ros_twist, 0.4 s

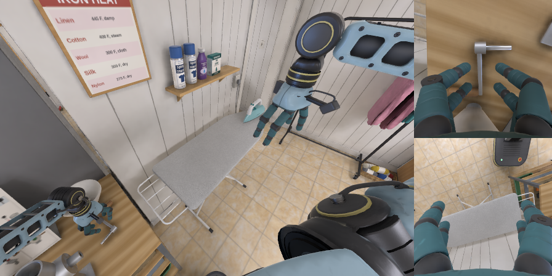R 311 -374 491, 0 0 -100, 0 100 0, 112, tips 19 -66 131, 19 66 131, -19 66 131, -19 -66 131. L 533 256 69, -1 0 -100, -59 81 1, 36, tips 19 26 131, 19 -26 131, -19 -26 131, -19 26 131. Base. Camera 127 -41 749, 65 -35 -67, -48 -88 0

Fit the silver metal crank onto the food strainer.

right_twist: {linear: {x: 0.000, y: 0.000, z: 0.000}, angular: {x: 0.00, y: 0.00, z: 0.00}}
right_gripper: {position: 0.112}
right_thumb: {thumb_x: 0.000, thumb_y: 0.000, thumb_z: 0.000}
right_index: {index_x: 0.000, index_y: 0.000, index_z: 0.000}
right_middle: {middle_x: 0.000, middle_y: 0.000, middle_z: 0.000}
right_ring: {ring_x: 0.000, ring_y: 0.000, ring_z: 0.000}
left_twist: {linear: {x: 0.014, y: 0.001, z: -0.008}, angular: {x: 0.00, y: -0.01, z: 0.01}}
left_gripper: {position: 0.036}
left_thumb: {thumb_x: 0.000, thumb_y: 0.000, thumb_z: 0.000}
left_index: {index_x: 0.000, index_y: 0.000, index_z: 0.000}
left_middle: {middle_x: 0.000, middle_y: 0.000, middle_z: 0.000}
left_ring: {ring_x: 0.000, ring_y: 0.000, ring_z: 0.000}
cmd_vel: {linear: {x: 0.000, y: 0.000}, angular: {z: 0.000}}
